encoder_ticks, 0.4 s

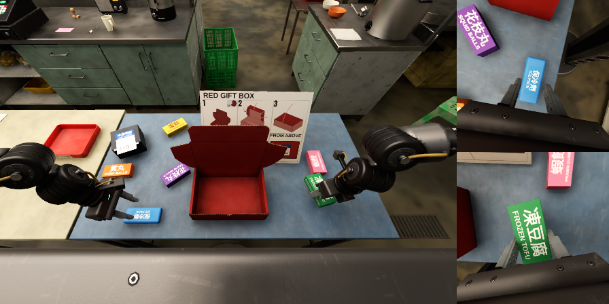R joints 90 55 -123 139 -62 -33 -28, 348 -323 98, 17 4 -98, 25 -97 0, 54. L joints 81 73 -115 135 -50 -14 -128, 296 320 93, 0 -34 -94, -100 0 0, 46. Torso joints 820. Base. Head 0 56. Camera 122 0 684, 56 0 -83, 0 -100 0
3077,2673,648,3628,1344,1674,1731,54,2971,2877,740,3588,1483,1893,595,46,820,0,0,2048,2048,2686

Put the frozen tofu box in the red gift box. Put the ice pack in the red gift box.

3076,2673,648,3628,1344,1674,1730,45,2970,2876,740,3587,1483,1893,595,86,820,0,0,2048,2048,2686
